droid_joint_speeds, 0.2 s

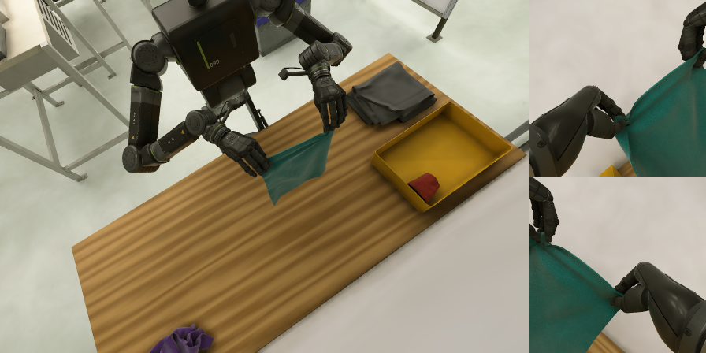R joints 46 42 -43 128 13 -59 49, 516 -103 1162, 66 24 -71, 66 25 71, 0, tips 13 37 126, 19 51 126, 5 50 126, -12 47 122, -28 49 109. L joints 39 37 -33 128 15 -59 40, 515 112 1163, 66 -25 -70, -66 24 -71, 0, tips 14 -36 125, 21 -52 126, 5 -52 126, -13 -47 122, -28 -49 110. Torso joints 372. Base. Camera 824 -199 1786, -41 11 -91, 52 84 -14

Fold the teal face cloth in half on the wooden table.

[0.00, 0.00, 0.00, 0.00, 0.00, 0.00, 0.00, 1.00, 0.000, 0.000, 0.000, 0.000, 0.000, 0.000, 0.000, 0.000, 0.000, 0.000, 0.000, 0.000, 0.000, 0.000, 0.000, 0.00, 0.00, 0.00, 0.00, 0.00, 0.00, 0.00, 1.00, 0.000, 0.000, 0.000, 0.000, 0.000, 0.000, 0.000, 0.000, 0.000, 0.000, 0.000, 0.000, 0.000, 0.000, 0.000, 0.000, 0.000, 0.000, 0.00]
